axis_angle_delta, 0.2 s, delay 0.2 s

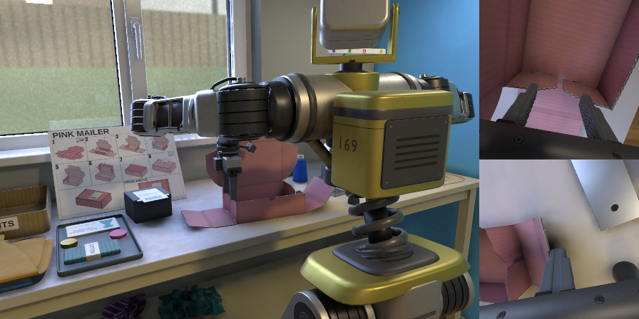R 451 -254 73, 23 33 -92, -7 -93 -35, 0. L 464 95 77, 1 -1 -100, -100 6 -1, 59. Base. Camera -527 468 420, 90 -37 -22, -39 -92 -2

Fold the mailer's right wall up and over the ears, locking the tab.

right position: 0.3 3.7 3.1; rotation: 1.00 -0.07 0.00 17.5; gripper: 2.0
left position: -0.1 0.2 -1.1; rotation: 0.41 0.91 0.03 0.7; gripper: 5.9
